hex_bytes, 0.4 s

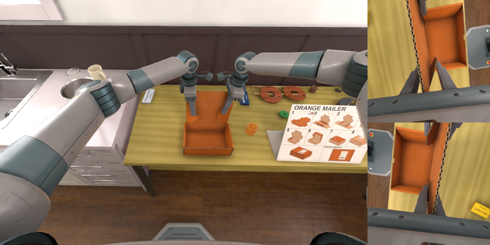R 200 604 548, -15 99 -4, 0 4 100, 9. L 48 602 551, 14 99 -3, -3 -3 -100, 43. Base. Head 0 52. Camera 1586, 0 79 61, 100 0 0

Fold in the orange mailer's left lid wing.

800800800800800800FFF7FB8008007F87FC804FA2800800800800800
